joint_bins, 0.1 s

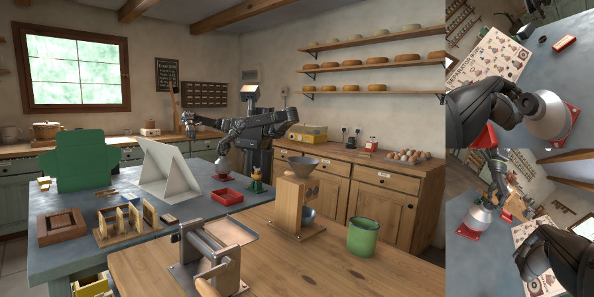R joints 111 59 -100 108 104 -42 -1, 542 -141 201, 16 19 -97, 62 74 25, 0, tips 18 37 67, 15 40 104, 5 37 62, -8 34 56, -19 32 50. L joints 124 41 -120 107 95 -43 27, 542 99 156, 1 0 -100, -78 62 -1, 15, tips 3 -30 100, 21 -62 105, 5 -53 104, -8 -36 47, -18 -35 43. Torso joints 599. Base. Camera 1747 959 491, -79 -57 -20, -59 81 2

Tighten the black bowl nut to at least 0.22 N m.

128 128 128 128 128 128 128 0 128 128 128 128 128 128 128 128 128 128 128 128 128 128 128 128 128 128 128 128 128 128 0 127 127 128 127 132 127 128 130 128 128 128 128 128 128 128 128 128 128 128
